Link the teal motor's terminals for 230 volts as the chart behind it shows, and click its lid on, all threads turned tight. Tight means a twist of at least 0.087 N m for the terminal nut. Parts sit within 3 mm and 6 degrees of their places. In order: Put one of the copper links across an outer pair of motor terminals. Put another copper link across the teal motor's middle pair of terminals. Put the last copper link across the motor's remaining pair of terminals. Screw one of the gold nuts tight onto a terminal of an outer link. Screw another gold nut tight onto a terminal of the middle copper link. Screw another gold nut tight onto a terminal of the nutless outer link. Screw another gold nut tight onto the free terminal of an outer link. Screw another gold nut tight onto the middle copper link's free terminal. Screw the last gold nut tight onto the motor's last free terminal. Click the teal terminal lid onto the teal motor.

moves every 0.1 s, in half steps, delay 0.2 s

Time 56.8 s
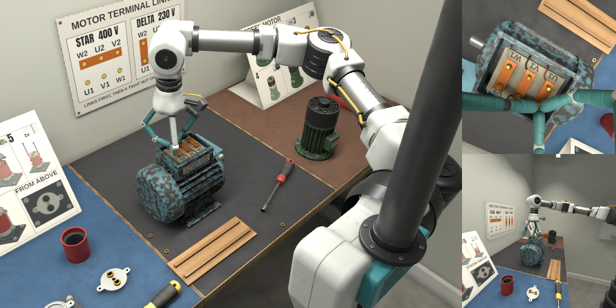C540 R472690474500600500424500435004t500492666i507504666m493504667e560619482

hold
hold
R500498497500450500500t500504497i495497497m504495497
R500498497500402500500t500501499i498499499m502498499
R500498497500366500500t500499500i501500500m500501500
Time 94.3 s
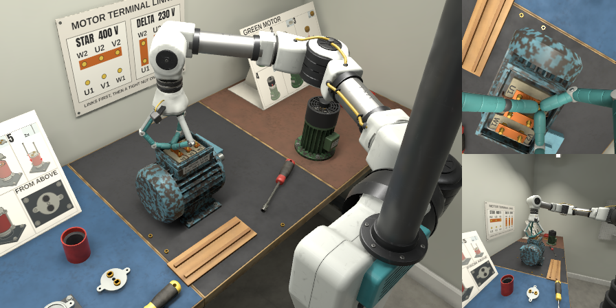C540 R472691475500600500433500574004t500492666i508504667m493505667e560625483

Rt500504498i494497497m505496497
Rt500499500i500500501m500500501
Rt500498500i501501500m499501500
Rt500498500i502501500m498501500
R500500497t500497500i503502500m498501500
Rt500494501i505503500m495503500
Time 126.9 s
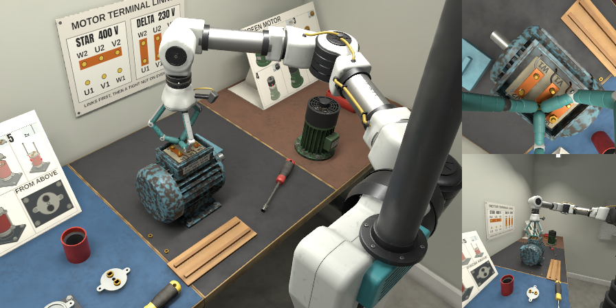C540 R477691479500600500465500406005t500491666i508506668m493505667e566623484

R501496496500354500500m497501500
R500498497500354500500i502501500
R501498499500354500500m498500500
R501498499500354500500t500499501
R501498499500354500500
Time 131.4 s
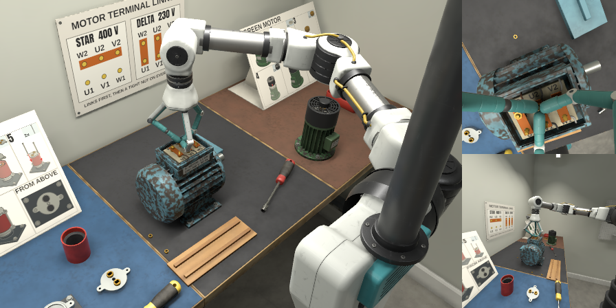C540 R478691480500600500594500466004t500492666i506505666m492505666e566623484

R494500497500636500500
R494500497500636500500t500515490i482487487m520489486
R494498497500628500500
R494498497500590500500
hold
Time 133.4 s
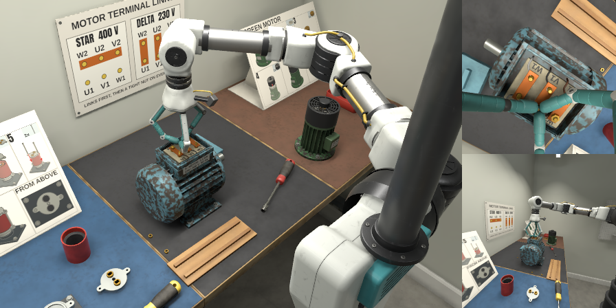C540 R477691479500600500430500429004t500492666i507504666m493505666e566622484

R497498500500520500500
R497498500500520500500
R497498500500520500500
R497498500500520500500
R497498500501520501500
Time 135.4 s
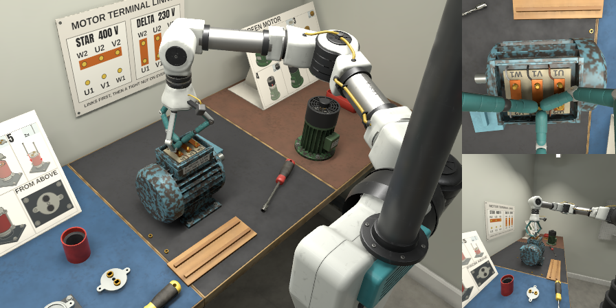C540 R477691479500600500402500479005t500492666i509503666m495507667e566622484

R500498497
Ri478492487m516487488
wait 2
Rt500514491i481493489m514488489
Rt500506497i491497496m506495496
Rt500499500i500500501m500500501
Ri501500500m499501500
Rt500498500i502501500m498501500
Rt500497500i502502500m497502500
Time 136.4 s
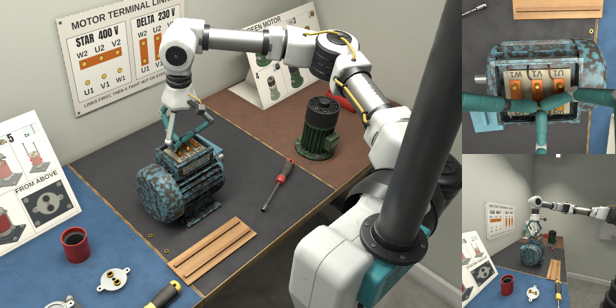C540 R477691479500600500402500479005t500491666i509503667m494507667e566622484

Rt500495500i504503500m495502500
Rt500495501m495501500
Ri502502500m496500500
Rm497499500
Rt500499501
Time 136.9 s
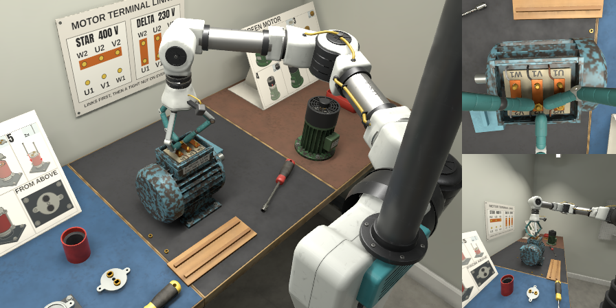C540 R477691480500600500402500479017t500485666i513507667m488509667e566622484

hold
hold
R499496496501456499500
R499494496501412499500t500504498i496498498m504498498
R499494496500378500500t500502500i498500500m502499500
R499496496500370500500t500503499i496498499m503498499
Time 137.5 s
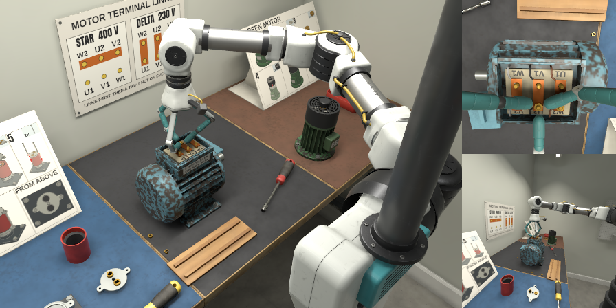C540 R477691479500600500409500458017t500485667i513507667m487508667e565622484

R501496496500368500500t500507496i492496496m508495496
R501498496500368500500t500500501i501500501m499500501
R501498496500368500500
R501498496500368500500m495503503
R501498499500368500500i502501501
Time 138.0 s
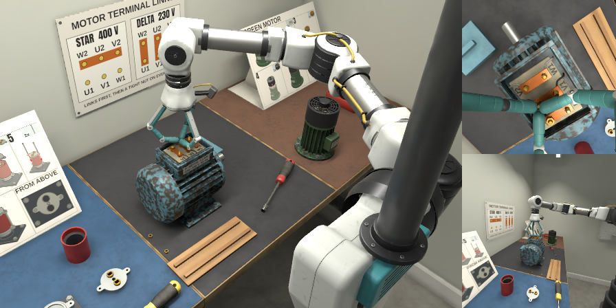C540 R477691479500600500485500401011t500488667i510506666m490506667e565623484

R500498497500368500500e500500500
R500500497500368500500
R500502497501374501500t500503500i498499500m502499500
R500502497501406501500t500505500i496498500m504498500
R501500499500442500500t500505500i496498500m504498500
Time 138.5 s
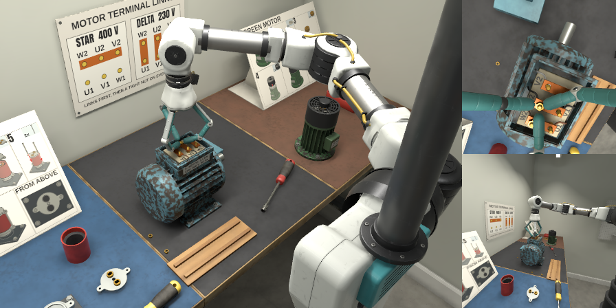C540 R477691479500600500574500433013t500488668i511506667m488506667e565624484

Rt500505500i500500501m504498500
Rt500500499i501500500m501500500
Rt500504497i495497497m505497497
Ri494496496m504497497
hold
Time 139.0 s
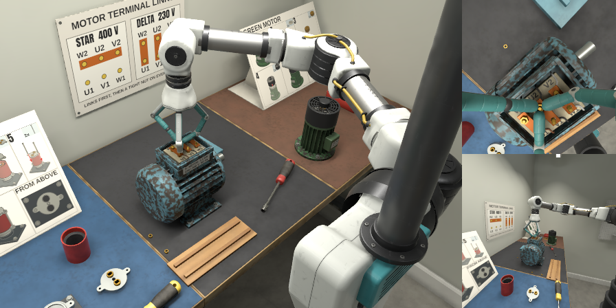C540 R477691479500600500589500454004t500493666i509505667m492504667e565624484

Rt500503499m505498498
Rt500504498i494496497m505497497
Ri493496496m506497496
Rt500505498m507496496
Rt500505497i492495495m508496495
Rt500506497i491495495m508495495
Rt500507496i490494494m509495494
hold
Rt500508495i489493493m511494493
hold
Rt500509495i487492493m512493493
Rt500509494i487492492m513493492
Rt500510494i486492491m514492491
hold
Rt500511493i484491490m515491490
hold
Rt500512492i483490489m516491489
Rt500513491i482490488m517490488
hold
Rt500514490i481489487m518489487
hold
Rt500515490i480488486m519489486
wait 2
R500498497501506501500
R500498497501514501500
R500498497500520500500
R500498497500522500500
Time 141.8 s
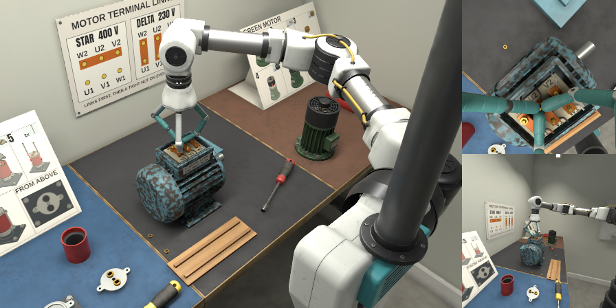C540 R477691479500600500587500451004t500494666i509505667m492505667e566624485

R500498497500522500500
R500498497500520500500
R500498497500516500500
R500498497500512500500
R500498497500510500500
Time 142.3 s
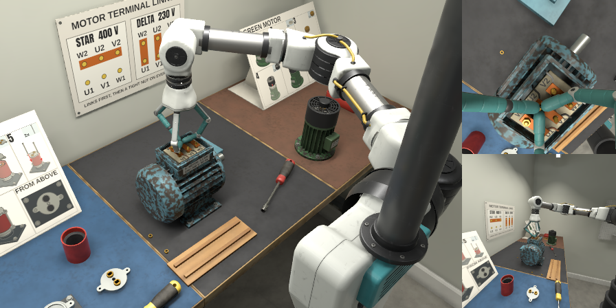C540 R477691479500600500579500439004t500494666i509505667m493505667e566624485

R500498497500508500500
R500498497501508499500
R500498497501508499500
R500498497500508500500
R500498497500508500500
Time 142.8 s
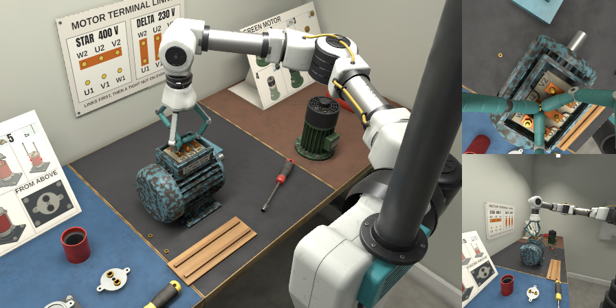C540 R477691479500600500575500434004t500494666i509505667m493505667e565624484

R500498497500508500500
R500498497501508501500
R500498497501508501500
R500498497500508500500
R500498497500512500500
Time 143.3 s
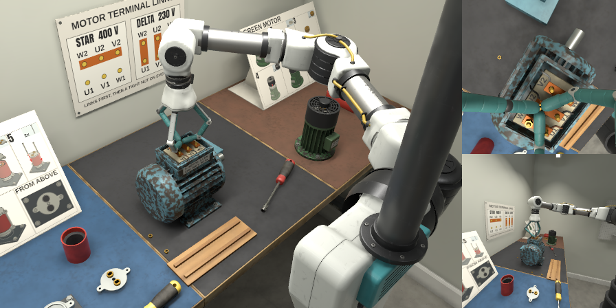C540 R477691479500600500572500430004t500494666i509505667m493505667e566624484

R500498497500516500500
R501498496500514500500
hold
R500500497500504500500
Ri478490486m518487487
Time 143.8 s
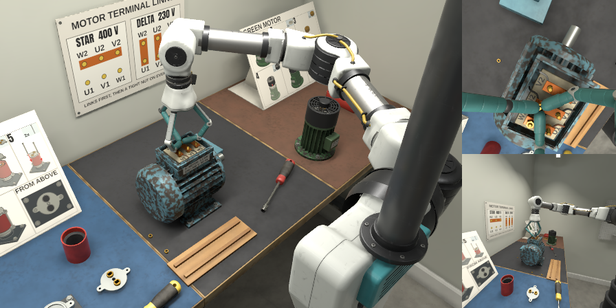C540 R477691479500600500566500425004t500494666i509505667m493505667e566624484

hold
Rt500512493i483492490m514490490
Rt500504497i494497497m505496497
Rt500499500i500500501m500500501
Rt500498500i501501500m499501500
R500500497t500498500i502501500m498501500
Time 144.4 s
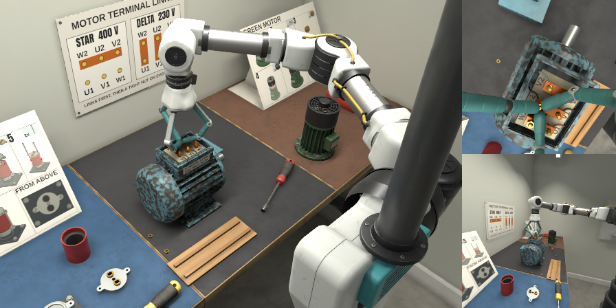C540 R477691479500600500565500424004t500493666i510504667m493505667e566624484

Rt500497500i503502500m497502500
Rt500493500i504503500m495503500
Rt500493501m496502500
Ri501501500m497501500
Rt500499501
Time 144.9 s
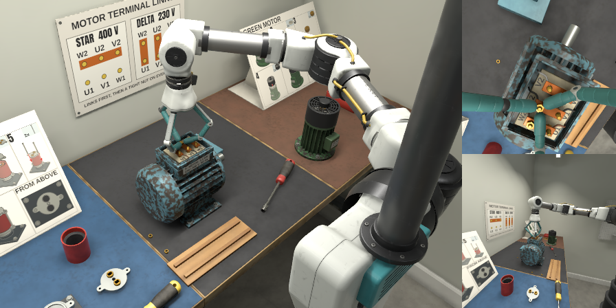C540 R477691479500600500565500424015t500487666i513507667m489508667e566624484

hold
Rt500500501
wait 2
R500482497
R500466494500496500500
R497450480500478500500
R496446465500456500500
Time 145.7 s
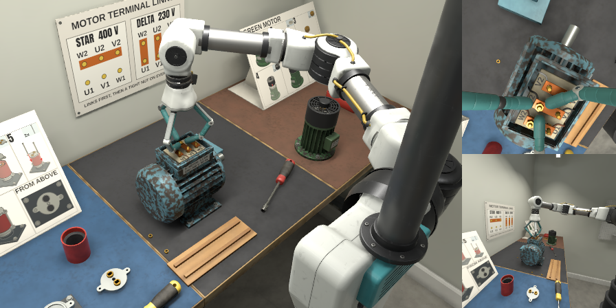C540 R477688479500600500566500425019t500484668i514508667m487508667e566623484

R490454442500426500500
R487468425500402500500
R486486412501388499500
R486498407501384499500
R486510404500384500500e472508492
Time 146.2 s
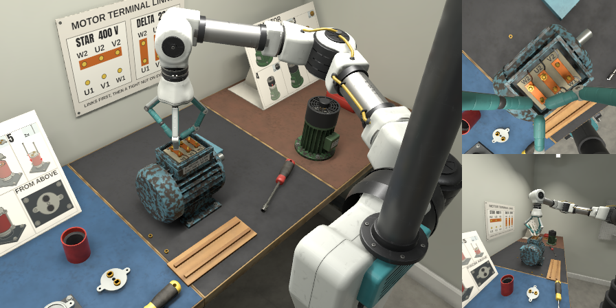C540 R475681467500600500596500470019t500484668i514508667m487508667e562620483

R486520404500384500500e467512490
R487532405499384499500e467518490
R486542407499382499500e462524487
R487552408499382499500
R488564412500382500500
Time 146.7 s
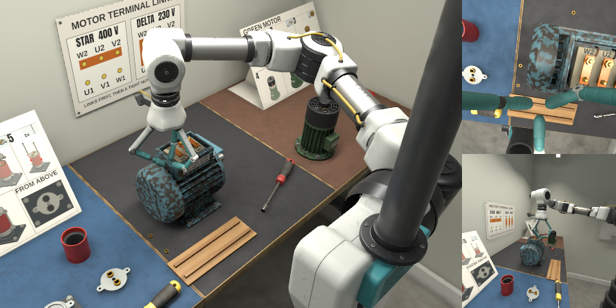C540 R472686447500600501583499555019t500484668i514508667m487508667e553622480

R490584419500384500500
R490602428499386501500
R493624445497396500500
R496636462499410501500
R501640484500440500500
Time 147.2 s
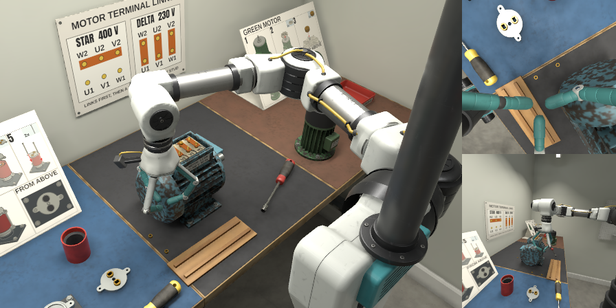C540 R470706431500600500512500599019t500484668i514508667m487508667e545633477

R503632503500468500500
R504604513500488500500
R504570513
R504536507
hold
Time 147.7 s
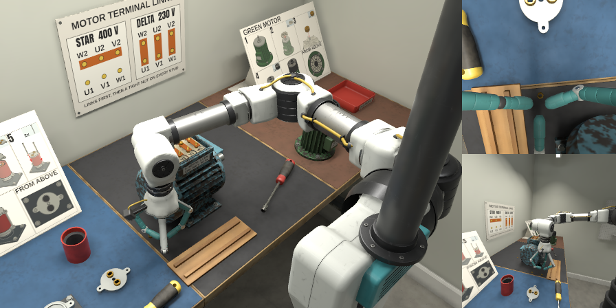C540 R470732431501600500484500599019t500484668i514508667m487508667e545646476

R500502500
hold
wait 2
R500512500
R500526500
R500536500
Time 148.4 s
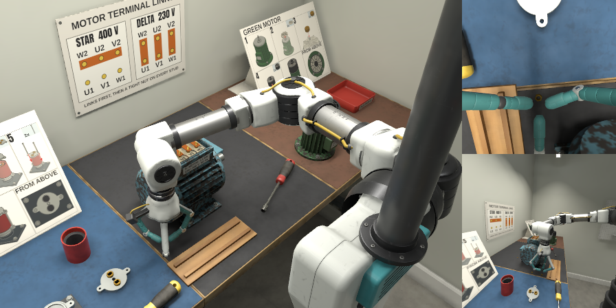C540 R470734432500600500484500599019t500484668i514508667m487508667e546648476

R500536497
R500532497
R501526499
R499516499
hold
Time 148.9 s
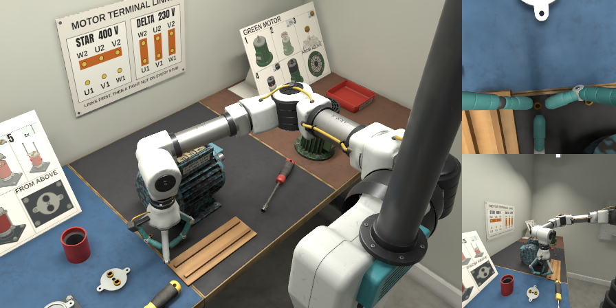C540 R470742432500600500484500599019t500484668i514508667m487508667e546652475

R500502497
Rt500502501i498499501m502498501
Rt500504501i496498501m504497501
Rt500504501i496498500m504497500
Rt500505501i495497500m505497500
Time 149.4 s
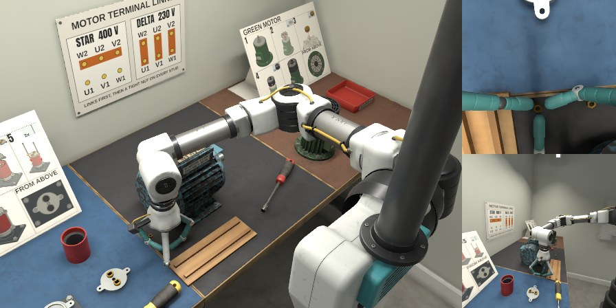C540 R470743432500600500484500599014t500486667i512507668m488507668e546652475

Rt500505501i495497500m505497500
Rt500505500i495497500
Rt500502498i497498497m503498497
Rt500503497i495497496m505497496
hold
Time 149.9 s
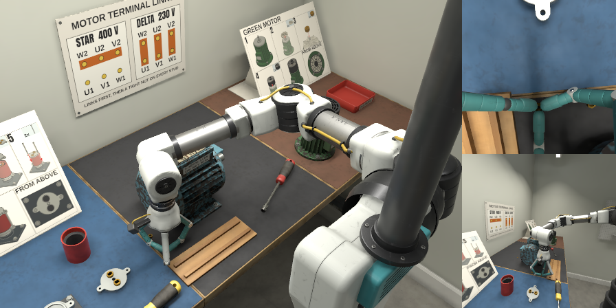C540 R470742432500600500484500599005t500491668i508504668m492504668e546652475

Ri496498497m504498497
hold
hold
R501492499
R500484497
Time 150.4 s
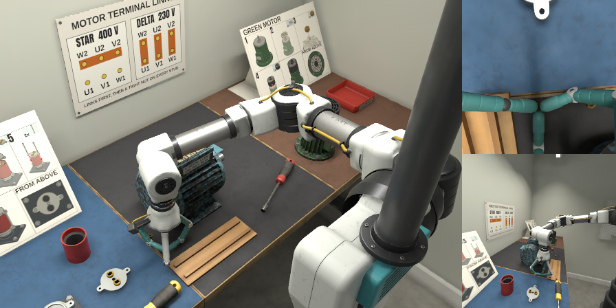C540 R470743432500600500484500599005t500491666i508504667m492504667e546652475

R499468493
R497452489
R497422480500498500500t500503498i495497497m506497497
R494396475500496500500i494497497
R494372475500490500500t500504497i493496496m507497496
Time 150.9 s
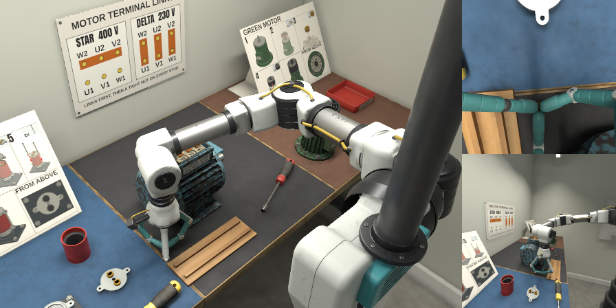C540 R470735431500600500484500599004t500492666i508504666m493504666e545648475

R497358483500486500500t500505497i492496496m508496496
R501354499501478499500e506418508
R506354517501472499500
R510360541500464500500
R516370564499460499500
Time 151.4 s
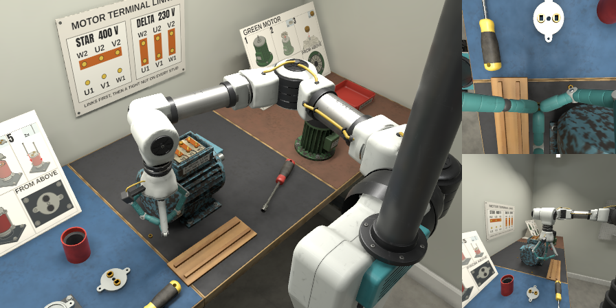C540 R470706429500600500472499596004t500492666i508504667m493503667e545632476

R522388589499456499500
R524406606501452499500
R526428622501448499500
R529446630501448499500
R530468637500448500500
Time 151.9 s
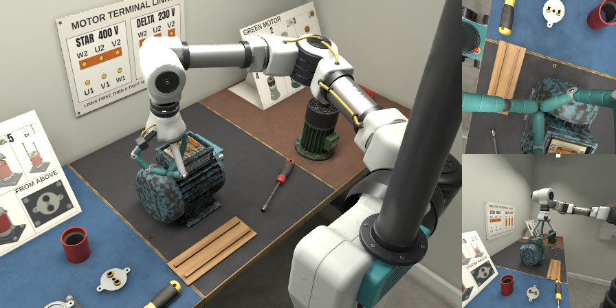C540 R474682449500600500442500581004t500492666i508504667m493503667e556622481

R532488638500448500500
R530512631501452499500
R526530616501458499500
R517540582503472500500
R509538545
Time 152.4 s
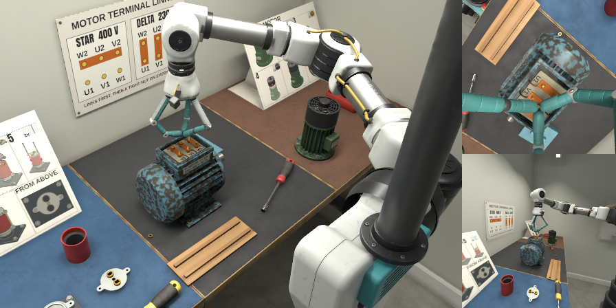C540 R480681478500600499416501555004t500492666i508504667m493503667e568623485

R503524517
hold
hold
hold
R500504497500492500500
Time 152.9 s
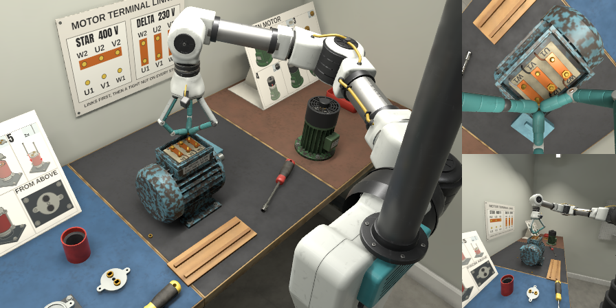C540 R481686485500600500413500550004t500492666i508504667m493503667e570625486

R500510497500486500500
R500516497500484500500
R499514496500486500500
R499512496
R500510497
hold
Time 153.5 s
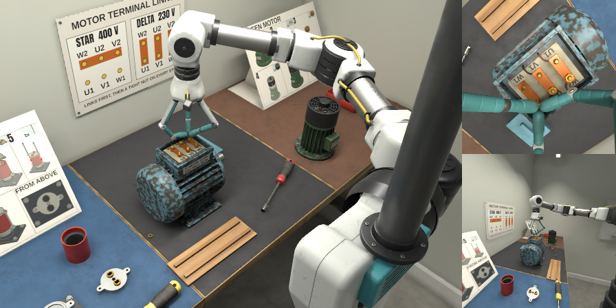C540 R481689485500600500409500541004t500492666i508504667m493503667e570627486

hold
R500498497
R500492497
R500486497
R500480497
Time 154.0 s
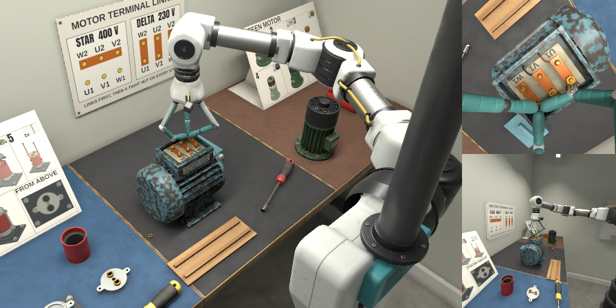C540 R481689484500600500409500541004t500492665i507504667m493504667e570627486

hold
hold
hold
hold
R500504497
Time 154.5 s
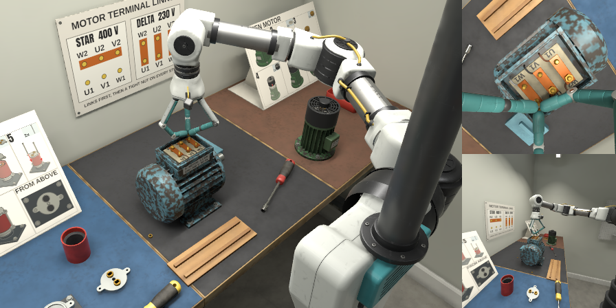C540 R481687485500600500409500541004t500492665i507504667m493504667e570626486

R501512496
R501516496
R500514497
R500508497
hold
hold
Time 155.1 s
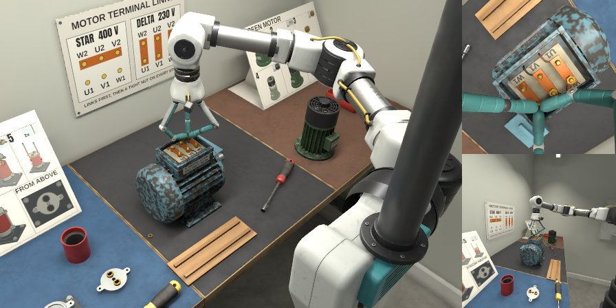C540 R481690484500600500409500541004t500492665i507504667m493504667e570627486

R500498497
R500490497
R500484497
R499480496
R499484496
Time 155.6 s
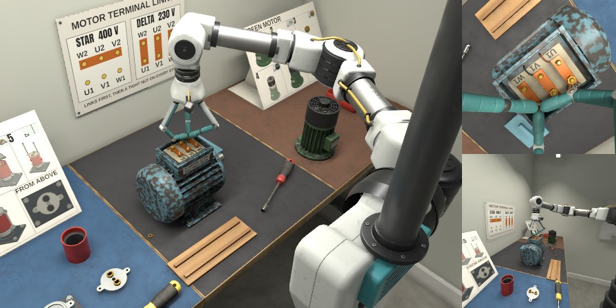C540 R481689485500600500409500541004t500492665i507504667m493504667e570627486

hold
hold
hold
R501502496
R500508494
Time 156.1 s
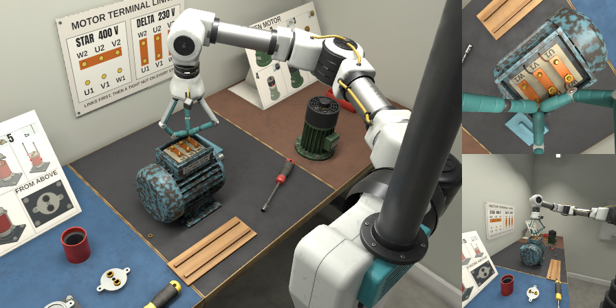C540 R481687484500600500409500541004t500492665i507504667m493504667e570626486

R500512494
R500512497t500504498i492496495m508496495
R500510497
R500508497
hold
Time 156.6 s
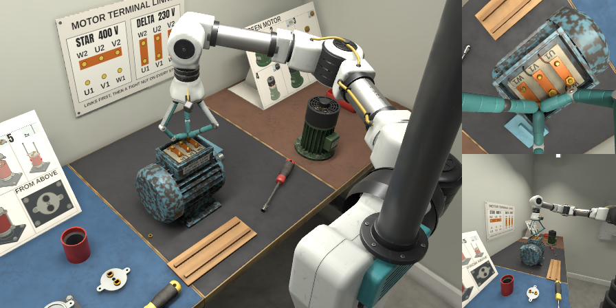C540 R481689484500600500409500541004t500492665i507504667m493504667e570627486

hold
R500498497
R500492497
R500486497
R500480497
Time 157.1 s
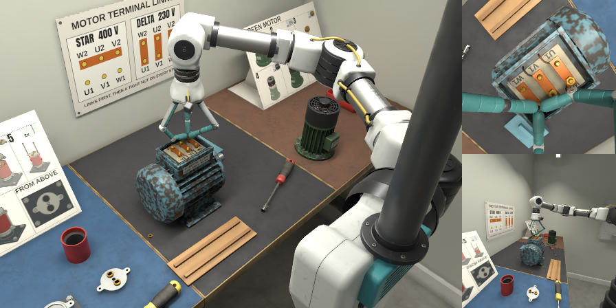C540 R481689484500600500409500541004t500492665i507504667m493504666e570627486

hold
hold
hold
hold
R501502499
R501506499
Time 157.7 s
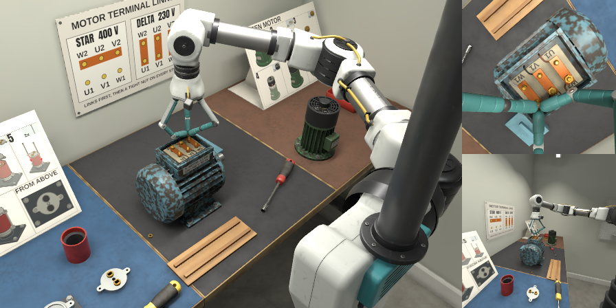C540 R481687484500600500409500541004t500492665i507504667m493503666e570626486

R503510500
R501510499500498500500
R501510499
R500508497
hold
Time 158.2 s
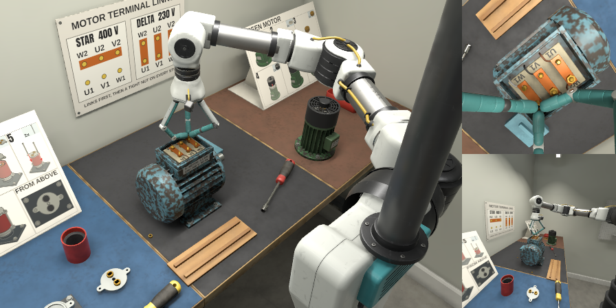C540 R482689485500600500408500540004t500492665i507504667m493503666e570627486

R500502497
hold
hold
R500500497500550500500e504498501
R503500497500598500500
R503500497500634500500
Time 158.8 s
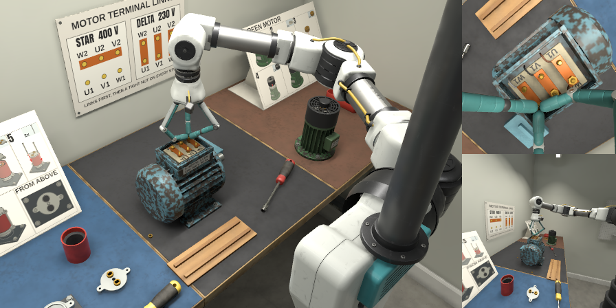C540 R482690485500600500409500541004t500491666i507504667m493503666e570627486

R503500497500642500500
R501500496500646500500
R501500496500646500500
R501500496500646500500
R501500496500646500500e503496500
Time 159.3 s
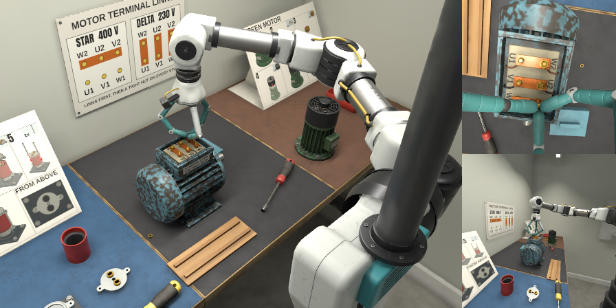C540 R482690485500600500483500599004t500492665i507504666m493504666e571627486

R500500494500648500500
R500500494500648500500
R499500496500646500500
R499500496501646499500t500504499i492495495m507495496
R499500496501646499500
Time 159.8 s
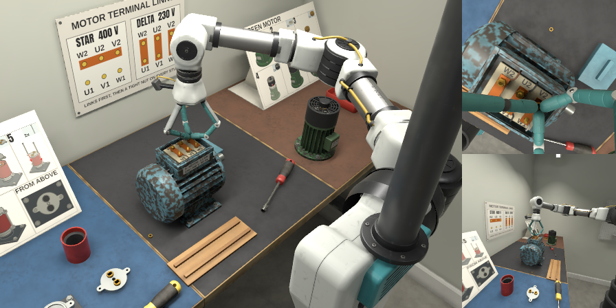C540 R483690485500600500580500560004t500492665i507504666m493504666e571626486

R497500497500646500500
R497500497500646500500
R497500497500646500500e500496500
R497500497500646500500
R499500499500646500500
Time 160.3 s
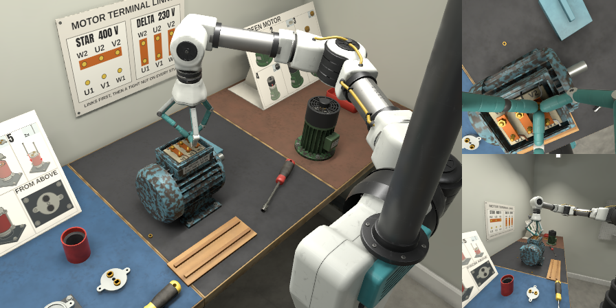C540 R482690484500600500590500456004t500492666i507504667m493504667e571626486

R499500499500646500500
R499500499500646500500
R499500499500646500500
R500500500499646499500
R500500500499646499500e500498500
